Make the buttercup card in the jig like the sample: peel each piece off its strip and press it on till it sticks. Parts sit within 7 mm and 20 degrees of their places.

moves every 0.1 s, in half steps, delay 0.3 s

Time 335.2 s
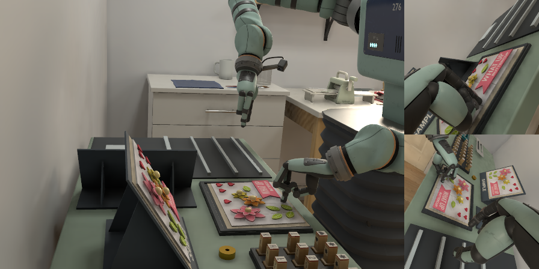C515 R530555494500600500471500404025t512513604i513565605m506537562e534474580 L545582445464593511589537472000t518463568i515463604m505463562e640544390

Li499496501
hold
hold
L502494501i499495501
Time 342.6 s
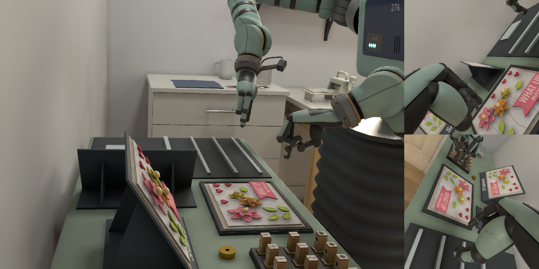C515 R530555495500600500471500404025t512513604i513565605m506537562e534474580 L544558442465594503593535487000t518463568i515462604m505463562e640563454

hold
hold
hold
hold
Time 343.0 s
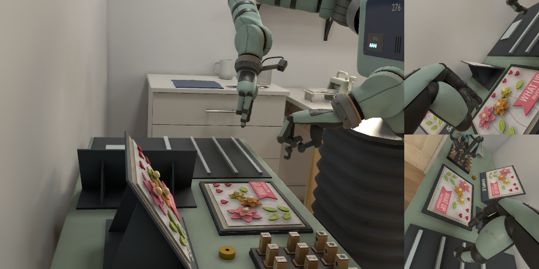C515 R530555495500600500471500404025t512513604i513565605m506537562e534474580 L544558442465594503593535487000t518463568i515462604m505463562e640563454

hold
hold
hold
hold
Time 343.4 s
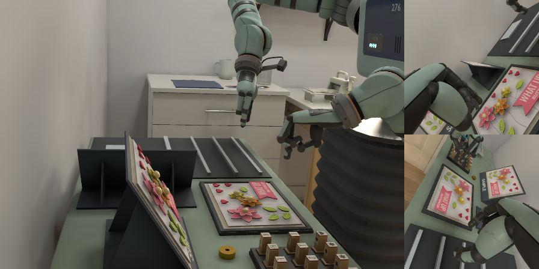C515 R530555495500600500471500404025t512513604i513565605m506537562e534474580 L544558442465594503593535487000t518463568i515462604m505463562e640563454

hold
hold
hold
hold
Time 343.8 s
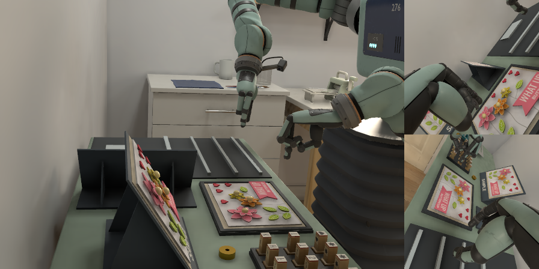C515 R530555495500600500471500404025t512513604i513565605m506537562e534474580 L544558442465594503593535487000t518463568i515462604m505463562e640563454

done
